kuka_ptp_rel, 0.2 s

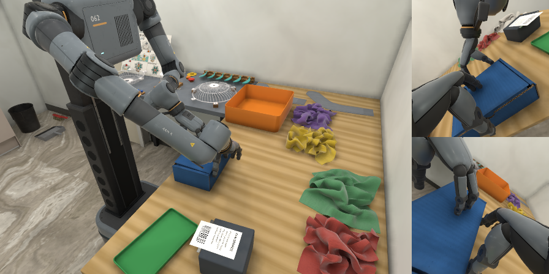R joints 69 31 -110 45 -19 49 81, 593 -65 62, -7 0 -100, 2 100 0, 96, tips 17 -13 122, 28 96 126, 6 107 124, -18 107 121. L joints 19 13 -64 99 -16 -84 75, 464 -45 90, 4 2 -100, -100 -8 -4, 85, tips 16 3 124, 28 -96 125, 6 -102 124, -17 -96 121. Torso joints 771. Base. Camera 894 -688 639, -42 72 -55, 88 48 -4

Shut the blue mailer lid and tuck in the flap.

R: PTP_REL {A1 0.06, A2 0.14, A3 0.01, A4 0.29, A5 -0.08, A6 -0.16, A7 0.08}
R: SET_index({index_x 0.0, index_y 3.3, index_z -1.3})
L: PTP_REL {A1 -0.06, A2 0.06, A3 -0.02, A4 0.13, A5 -0.05, A6 -0.02, A7 0.01}
L: GRIP(69.6)
L: SET_middle({middle_x 0.0, middle_y 1.4, middle_z 0.0})
